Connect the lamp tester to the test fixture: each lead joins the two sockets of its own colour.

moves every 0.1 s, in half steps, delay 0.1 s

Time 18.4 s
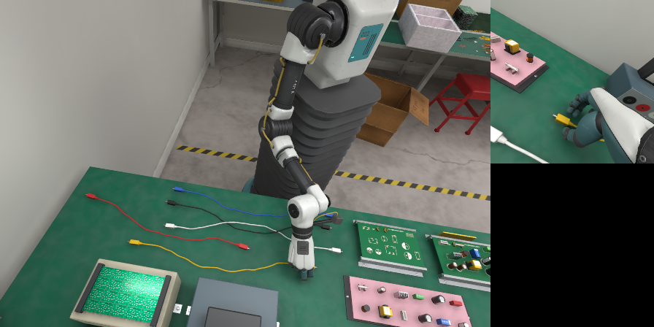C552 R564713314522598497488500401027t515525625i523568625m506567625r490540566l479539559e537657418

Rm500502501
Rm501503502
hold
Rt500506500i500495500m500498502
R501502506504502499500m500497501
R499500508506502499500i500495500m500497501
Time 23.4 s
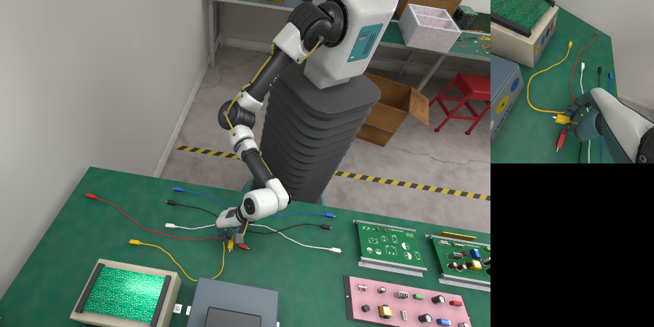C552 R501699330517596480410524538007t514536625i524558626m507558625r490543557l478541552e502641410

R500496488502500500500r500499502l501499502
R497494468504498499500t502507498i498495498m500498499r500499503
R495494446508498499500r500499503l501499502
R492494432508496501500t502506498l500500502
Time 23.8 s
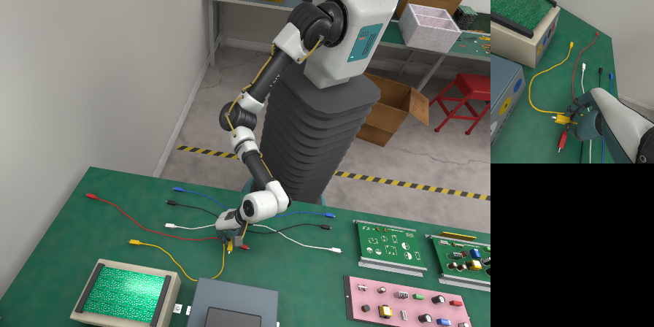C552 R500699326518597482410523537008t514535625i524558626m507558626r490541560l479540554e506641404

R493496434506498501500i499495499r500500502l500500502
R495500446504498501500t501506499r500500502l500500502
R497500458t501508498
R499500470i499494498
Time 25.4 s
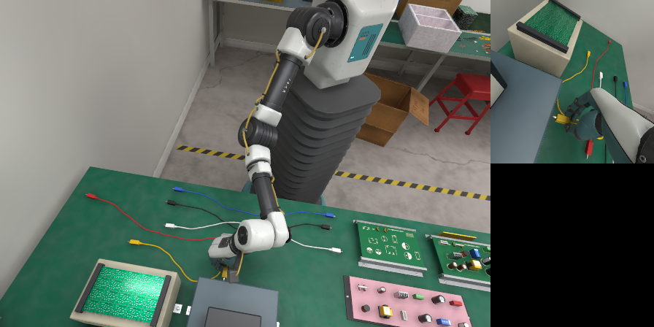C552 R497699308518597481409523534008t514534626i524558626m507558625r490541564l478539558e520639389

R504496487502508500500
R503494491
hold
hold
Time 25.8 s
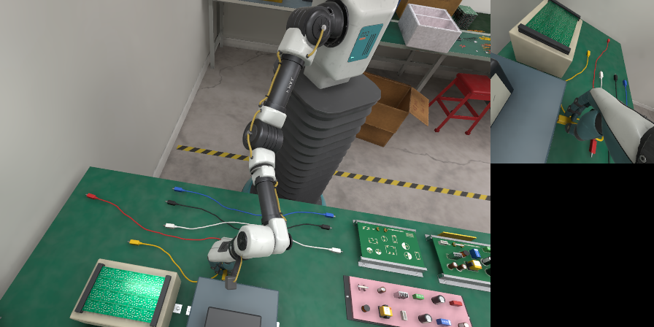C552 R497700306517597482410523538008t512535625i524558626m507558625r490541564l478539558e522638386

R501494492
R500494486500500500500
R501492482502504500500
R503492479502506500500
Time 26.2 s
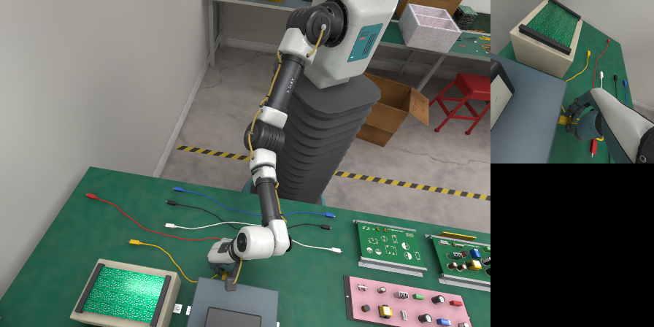C552 R497700305517597483411523539008t512535625i524558626m507559626r490541564l478539558e524636383

R504490479502508500500
R506490479502510500500
R507490481502510500500t503504499i499496499
R509490484500510500500
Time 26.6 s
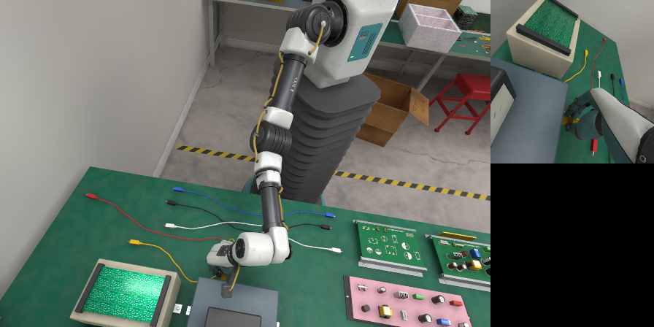C552 R496699304516598486414521545009t512536625i524559626m506563627r490541564l478539558e529632377

R510490486498506500500
R508490490
R506494497494492499500i499494498
R503496504490484500500
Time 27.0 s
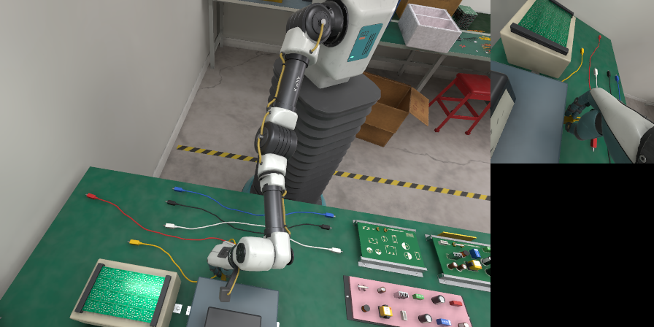C552 R497699304516598486415520549010t513537625i524560627m506564627r490541564l478539558e529632377

R503496504490484500500
Rt500505498i499494498m500494498
Rr500500499
hold
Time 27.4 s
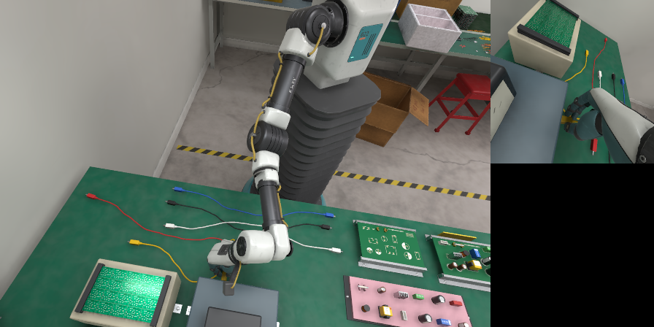C552 R497699304517597484412522541009t515536625i525559626m506561626r490541564l478539558e525636382

Rt499510497i498492498m500494498r500500498l501501499
R503494495500502500500t500514496i498490497m500492497r499500497l501501498
R504494489500506500500t501520494i497487496m500489496
R505494485500508500500t501518494i497488496m500490496r500500497l500500498
R505492481500508500500t502514495i497490496m500491496r500500497l500500498
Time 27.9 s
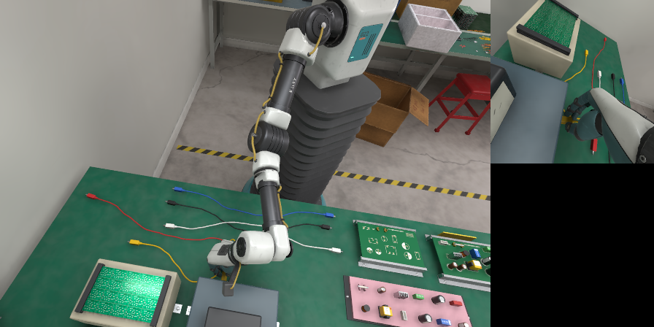C552 R497699304516597484413522544007t512538625i525558627m506561627r490541561l479540556e527634379

R504492479t502510497i498491497m500491497l500501498
R505492481498502500500t503507498i498492497m500491497r500501497l500501498
R505492483498502500500t504505499i499493498m500491497
Rm500492497r500501500
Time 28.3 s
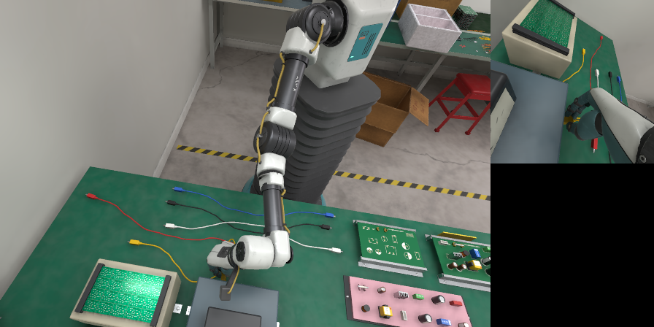C552 R497699304516598486415521548008t511539624i525559627m506563627r490541558l478541553e530631375

R507492484496502499500t505504499i499494498r500500502l501500501
R508492486496502499500r500500503l501499502
R507492491496500499500t505503499r500499503l501499503
R506494497494494499500t504504499r500499503
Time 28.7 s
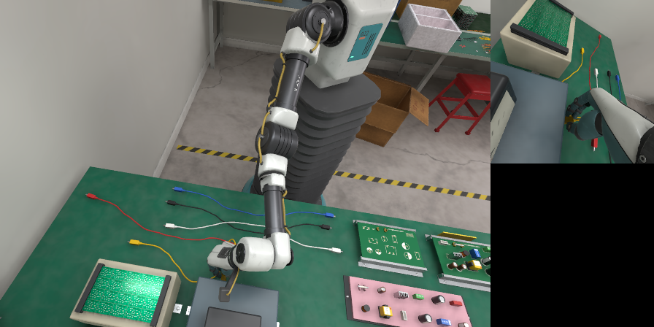C552 R497699303516598486416521550008t511538624i525559627m505564627r490542560l479540554e530631375

R506494501492492501500t504508498i498492498m501490497r500500501l500500501
R506494499494494501500t504512497i498490497m501489496r500501498l500501498
Rt503515495i497489496m501489496r500500497
Rt502512496i497490496m500490496r500500497
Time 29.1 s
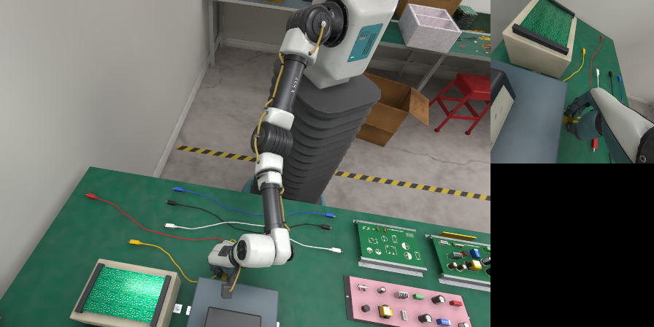C552 R497699304516598484414521547008t513538625i525559627m506562627r490542560l479540555e527634379

Rt501509497i498492497m500492497r499501497l500501498
Rt501506498i499494498m500494498r500501499
Rt501502500i500498500m500498500l501500500
Rt500499500i500501500m500501500r500499502l500499501
R504494497t500497500i499503500m500503500
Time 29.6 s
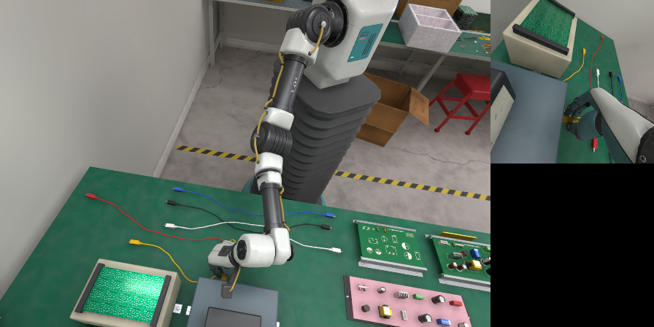C552 R497699304516597484414521546009t512537625i526560627m505564628r490542558l479541553e527634379

R504494497t500495499i499505499m501505499
Rt502488500i499511498m501510498r500500502l500500502
Rm501509498r500499505
Ri499505499m501506498
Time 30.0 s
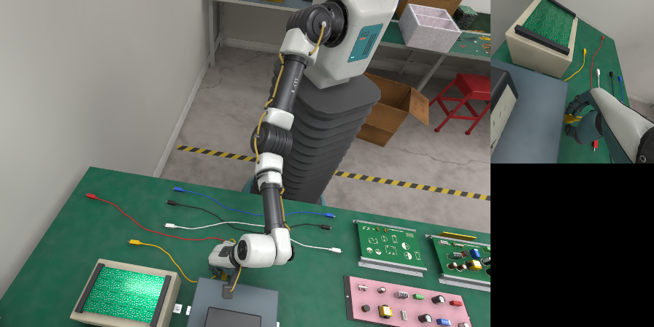C552 R498699303516597484414522546028t514528624i525570625m506573626r490541561l478540555e527634379

Rt501497500i499499500m500498499r500499504l500500502
Rm500494500
Rr500500502
Ri500499500l500500502
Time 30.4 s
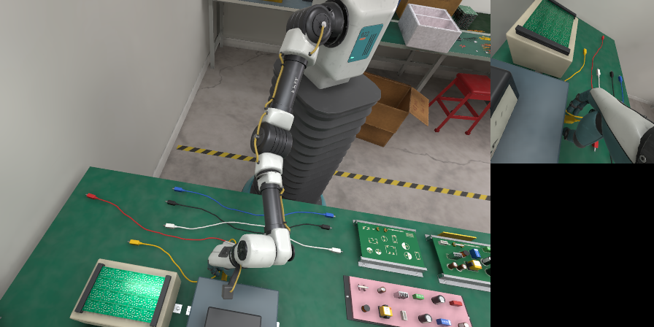C552 R497699303516597484414522546029t515525624i524569625m506570625r490540565l478540557e527634379

R501494504
R499484508500494500500
R498472513498490500500l501499502
R501462520496480501500
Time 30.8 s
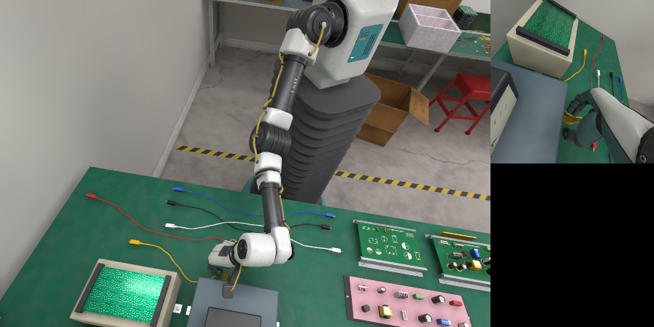C552 R497697304516597484413522543028t515525624i524569625m506569625r490540566l478540559e525635381

R511460527496472503500l501499500
R524470532494464503500l500499500
R534482533494462503500
R538490534494460503500
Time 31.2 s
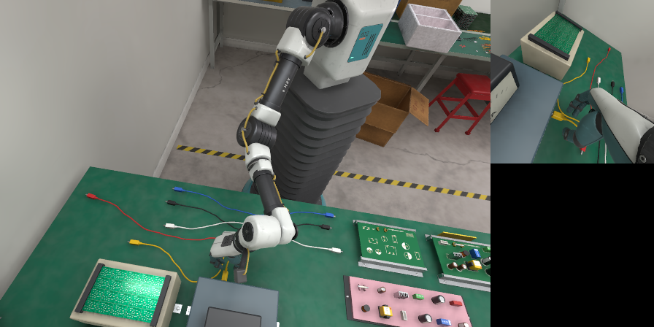C552 R501692309518597484405521523029t515525624i524569625m506569625r490540566l479539559e516640393

R538490532494460503500
R538492532494458503500
R538492532494460501500
R540492534494458501500
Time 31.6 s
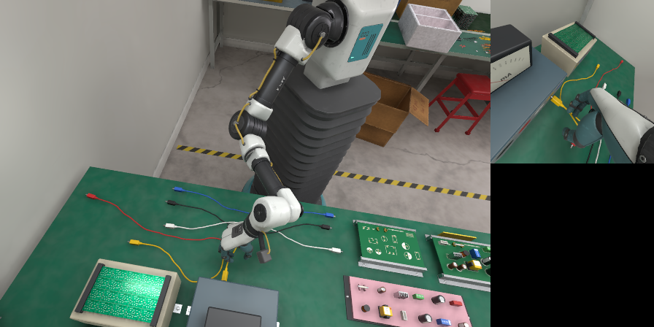C552 R509690315520597486402519495029t515525624i524569625m506569625r490540566l478539560e510643404

R540490532494460503500
R540490532494460503500
R540490532494460503500
R540492532494458503500
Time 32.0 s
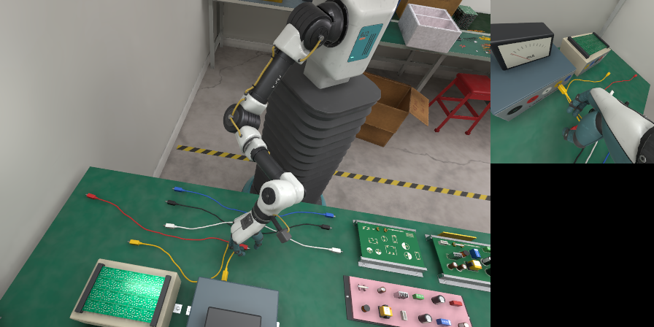C552 R516689321521597488407517468029t515525624i524569625m506569625r490540566l478539560e505644413

R540494532494460503500
R540500530494460503500
R540504532492460503500
R540508532492458501500
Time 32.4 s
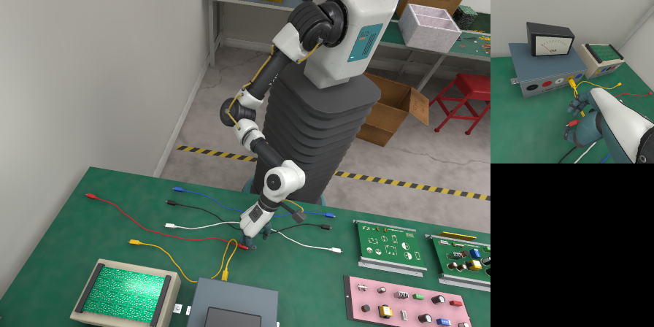C552 R524689327522597490418512443029t515525624i524569625m506569625r490540566l478539560e503645421

R540508532494458501500
R540508530494458503500
R540510530494460503500
R540510532494460503500
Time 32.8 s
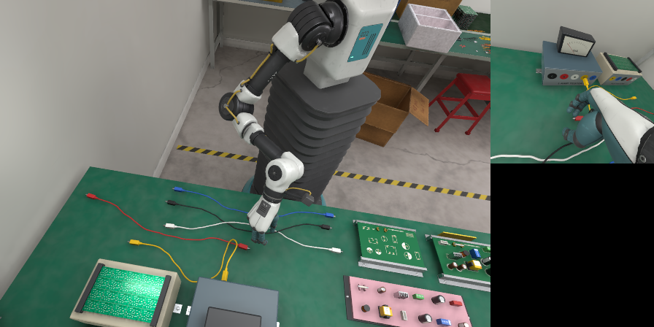C552 R532691332523597492437508423029t515525624i524569625m506569625r490540566l478539560e502645429

R540510532494460503500
R542508531492460503500
R542510529494460503500
R540510530494460503500
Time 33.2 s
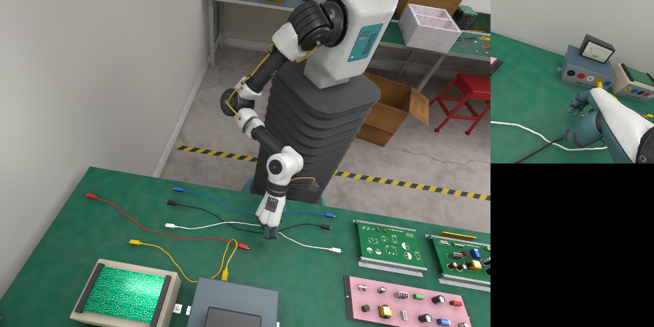C552 R539694338522597494460504408029t515525624i524569625m506569625r490540566l478539560e503646437

R539510528494460503500
R530510523494468501500
R523510516496476501500
hold
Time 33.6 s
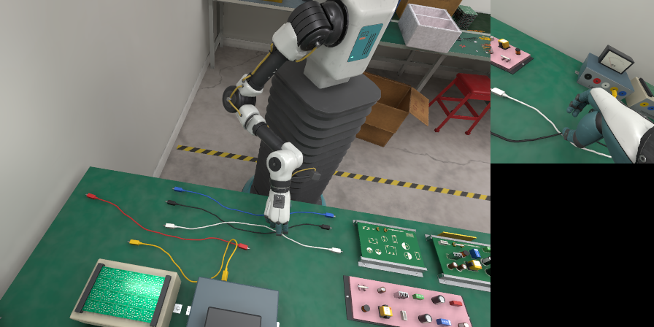C552 R545696343521598496481500402029t515525624i524569625m506569625r490540566l478539560e504647442

R507502503
hold
R502498500500500500500
R502498500
B502503500
B510510499
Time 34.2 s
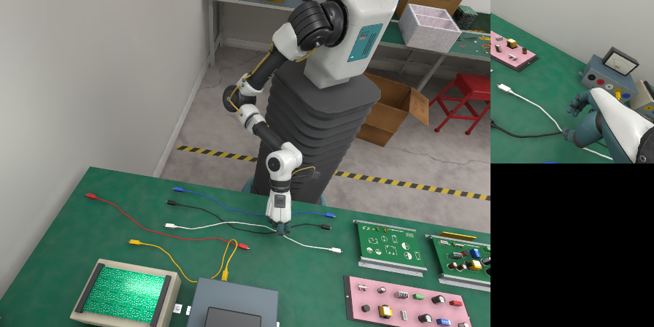C552 R546696343521598496483500401029t515525624i524569625m506569625r490540566l478539560e505647442

B520520498
B530531498
B538539497
B543544497
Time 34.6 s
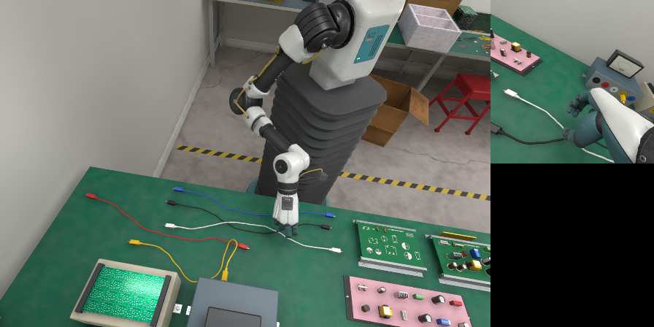C552 R557696339522597496483500401029t515525624i524569625m506569625r490540566l478539560e521648438

B544545496
B540542497
B536537497
B527527498
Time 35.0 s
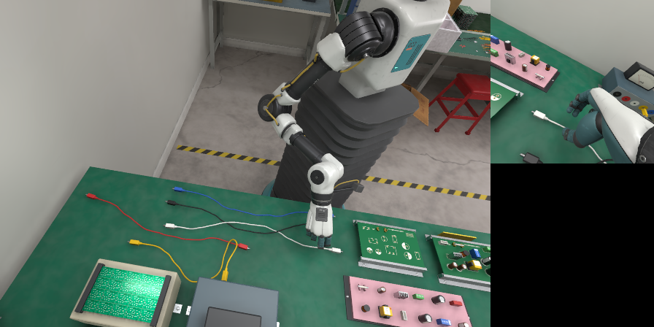C552 R581696331521598496482500402029t515525624i524569625m506569625r490540566l478539560e542647430

B517518498
hold
hold
hold
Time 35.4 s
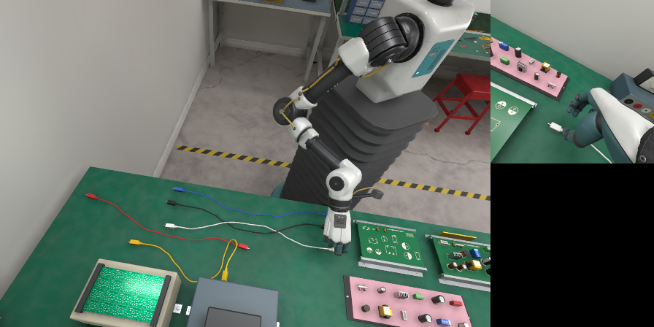C552 R589696329521598496481500402029t515525624i524569625m506569625r490540566l478539560e548646429

hold
hold
hold
hold
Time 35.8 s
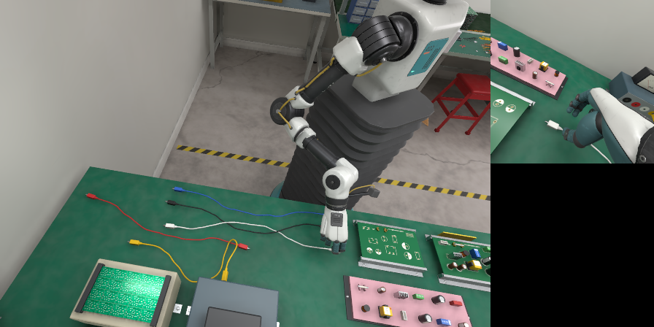C552 R587696329522598496481500402029t515525624i524569625m506569625r490540566l478539560e549647429

hold
hold
R504514499
R510532498
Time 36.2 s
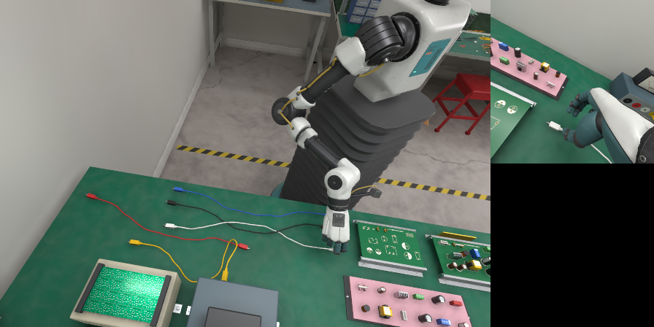C552 R588696329521598496481500402029t515525624i524569625m506569625r490540566l478539560e549647429

R516552497500498500500
R518560497
R514558497
R508548498
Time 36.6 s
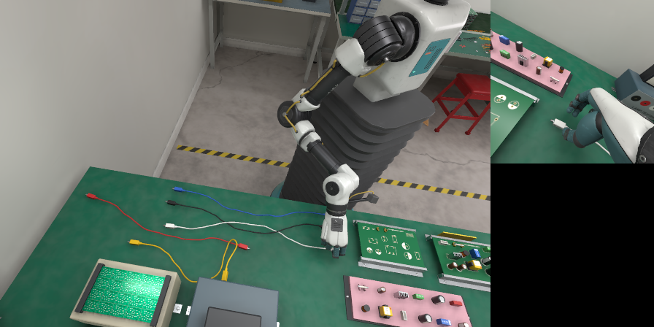C552 R590707328522598496482500402029t515525624i524569625m506569625r490540566l478539560e558652430

R504532499
R502520500
hold
hold
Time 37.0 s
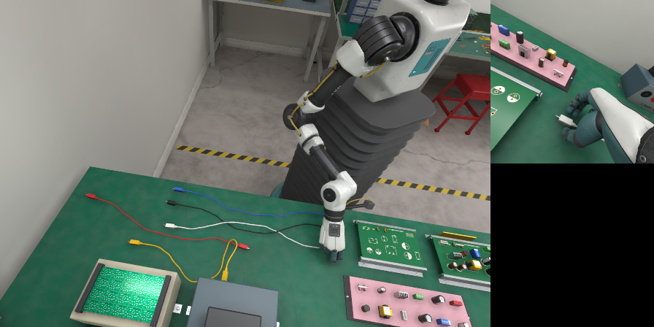C552 R591713328522598496482500402028t515525624i524569625m506569625r490540566l478539560e560653430

hold
R502500502502500500500t500505500i500496500m500496501
R503500504
Rt500505500i500496500
R501500504502500502500t500505500i500495500m500495500
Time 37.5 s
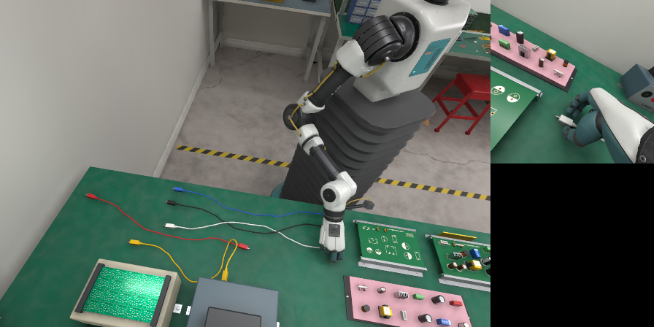C552 R591713328522598496483500402021t515529624i524565625m506566625r490540566l478539560e560653430

Rt500504500m500495500
Rt500504500i500495500m500495500
Rt500505500i500495500m500495500
Rt500505500i500495500m500495500
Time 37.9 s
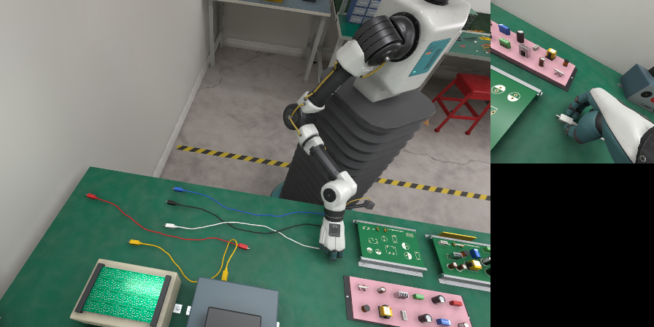C552 R591713328521598496483500401013t515533625i524560625m506561625r490540566l478539560e560653430

Rt501509497i499496499m500496498r500500499
R502500502t504529487i497487494m499487493r500500497l501501498
R502488500500504500500t506543475i496479490m498480488
R500472500500510500500t505538479i497481491m498482490r500500497l501501497
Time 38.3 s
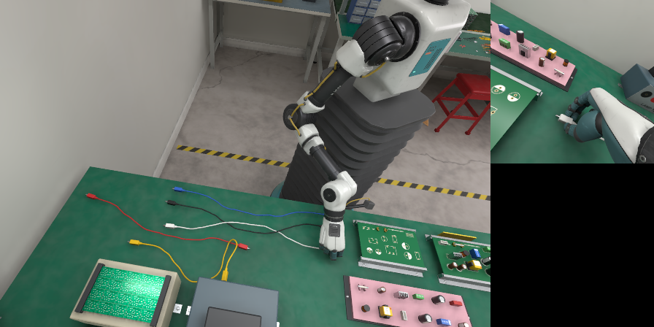C552 R591713329521598497483500402009t515535624i524559625m507560625r490540565l479539559e560653430

R494454499500520500500t504532483i496484492m498484491r500500497
R482446499500528500500t505533484i492485494m499482492r500500497l500500498
R461454499500536500500t507532484m503483492r500500497l500500498
R445466500500540502500t507533483i495483493r500500497l500500498
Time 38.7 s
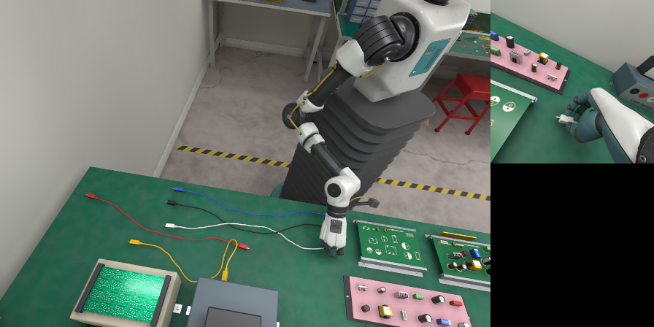C552 R588705328521598493469500405006t513538623i525558625m508560625r490540561l479540556e557652431

R435476500502542502500t506531485i496483493l500501498
R433478501502542502500t505528487i496484494m497483492r500501497l500501498
R433478499500542502500t505526489i497486495m497484493l500501498
R433476501500544502500l500501498
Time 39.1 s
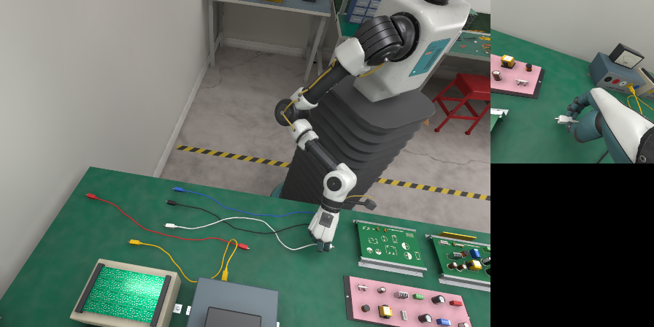C552 R575700329518598489443501418006t513538623i524558625m508560626r490540558l478541553e549647429

R433476501500544502500t505524490i498487495m498486494r500501499l500501498
R433478501502544502500t504522491i497488495m500488494
R433478499502542502500t504521492i497489496m500489495r499501499
R433480499500542502500t503520493r499501499
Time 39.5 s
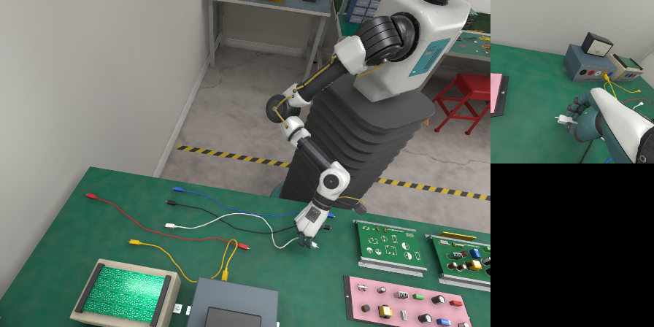C552 R561696329513598485422501437007t514537624i524558626m506559626r490541557l478542551e539640425

R433482499500542502500
R433490501502544502500t503520493r500502499
R433494499502544502500t503519493i498490497m499490496
R435498498500544502500
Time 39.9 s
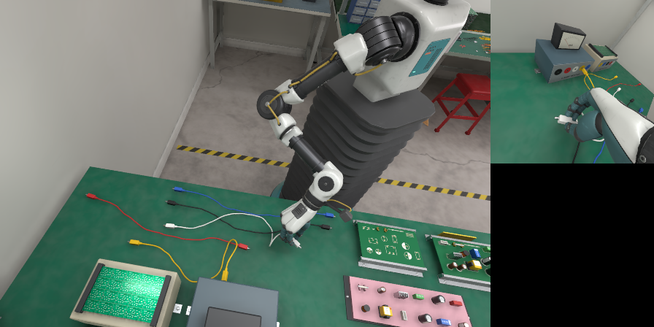C552 R548694330508598482407501462007t514536624i524558626m506559626r490543556l478542551e531633419

R435498498500542502500t503518494m500491496
R435498500502542502500t503517494i498490496
R435498500502542500500t502516495i498491497
R433500499500544500500t502515495i498492497m499492497
